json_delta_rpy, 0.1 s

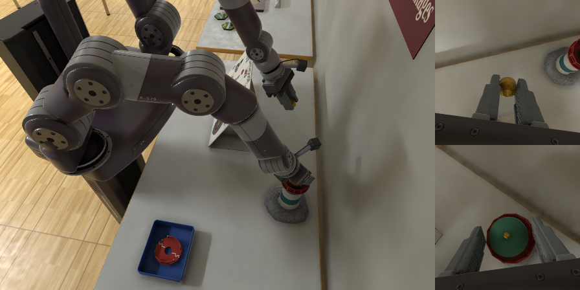R 539 89 214, 32 51 -80, 85 -52 0, 68. L 450 274 302, 51 11 -85, -15 -97 -22, 24. Base. Camera 501 -413 917, -26 56 -78, 92 39 -3

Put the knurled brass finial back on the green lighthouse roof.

{"right": {"position": {"x": -1.6, "y": -2.0, "z": 3.9}}, "left": {"position": {"x": 2.1, "y": -4.3, "z": -0.5}, "rotation": {"roll": -0.2, "pitch": 0.8, "yaw": -0.3}, "grip": 0.16}}
